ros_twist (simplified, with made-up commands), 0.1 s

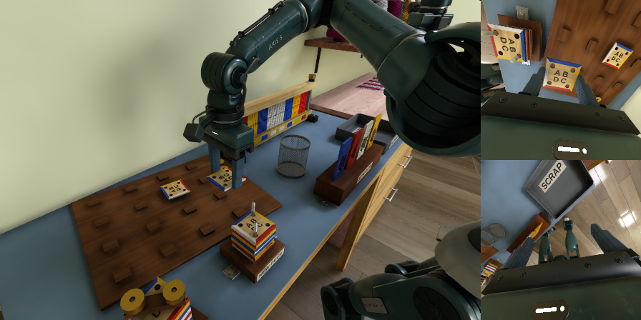R 400 -116 302, 0 0 -100, 0 -100 0, 110. L 220 507 130, 0 1 -100, 90 44 1, 58. Base. Camera -196 607 439, 81 -25 -53, -29 -96 2

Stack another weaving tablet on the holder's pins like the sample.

right_twist: {linear: {x: 0.000, y: 0.000, z: 0.000}, angular: {x: 0.00, y: 0.00, z: 0.00}}
right_gripper: {position: 0.110}
left_twist: {linear: {x: -0.222, y: 0.027, z: 0.050}, angular: {x: -0.09, y: -0.05, z: 0.11}}
left_gripper: {position: 0.048}
cmd_vel: {linear: {x: 0.000, y: 0.000}, angular: {z: 0.00}}
